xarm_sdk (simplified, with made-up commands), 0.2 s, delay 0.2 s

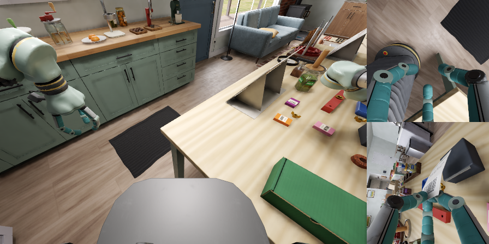R 528 -748 984, 0 -92 -39, 13 38 -91, 0, tips 0 -9 145, 5 2 145, -5 2 146. L 412 336 950, 0 0 -100, 91 42 0, 40, tips 0 29 147, 24 -14 146, -24 -14 147. Base. Head 0 47. Camera 105 -1 1300, 68 0 -73, 0 -100 0
right.set_servo_cartesian([528.2, -748.4, 983.6, -113.0, 7.2, 177.1])
right.set_gripper_position(0)
right.move_thumb(0.0, -8.5, 145.3)
right.move_index(5.3, 2.2, 145.4)
right.move_middle(-4.8, 2.2, 146.4)
left.set_servo_cartesian([411.6, 335.8, 950.5, 179.9, -0.3, 114.9])
left.set_gripper_position(241)
left.move_thumb(0.0, 28.8, 146.8)
left.move_index(24.0, -13.9, 146.4)
left.move_middle(-24.2, -14.2, 146.7)
base.move(0.0, 0.0, 0.0)
head.move(-0.1, 46.9)

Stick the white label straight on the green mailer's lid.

right.set_servo_cartesian([533.3, -615.6, 1016.6, -134.5, -10.8, 192.6])
right.set_gripper_position(122)
right.move_thumb(0.0, 10.6, 133.5)
right.move_index(-18.5, -10.6, 125.6)
right.move_middle(20.9, -12.2, 124.7)
left.set_servo_cartesian([411.3, 336.1, 950.6, 179.9, -0.2, 114.9])
left.set_gripper_position(242)
left.move_index(24.4, -14.1, 146.8)
left.move_middle(-24.5, -14.4, 146.8)
